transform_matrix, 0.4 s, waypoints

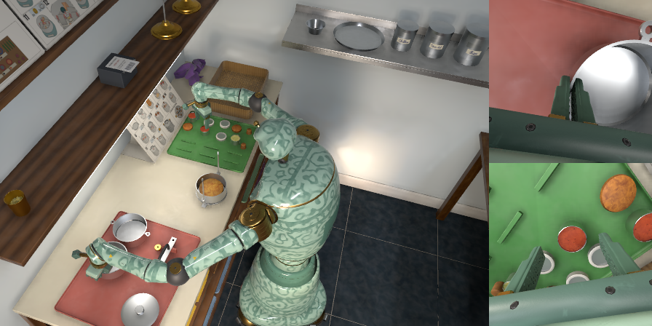R 669 -316 91, 0 1 -100, 91 -40 0, 74. L 586 580 61, 23 4 -97, 14 -99 -1, 5. Base. Camera -196 987 1556, 28 -60 -75, -89 -46 4
right matrix: 0.405 0.914 -0.001 0.669 0.914 -0.405 0.007 -0.316 0.006 -0.004 -1.000 0.091; gripper: 0.074
left matrix: 0.964 0.135 0.230 0.586 0.128 -0.991 0.043 0.580 0.233 -0.012 -0.972 0.061; gripper: 0.005
base: 0.000 0.000 0.000

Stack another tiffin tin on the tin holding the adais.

right matrix: 0.405 0.914 0.000 0.669 0.914 -0.405 0.007 -0.317 0.006 -0.003 -1.000 0.092
left matrix: 0.964 0.137 0.228 0.586 0.131 -0.991 0.041 0.564 0.232 -0.009 -0.973 0.160; gripper: 0.000
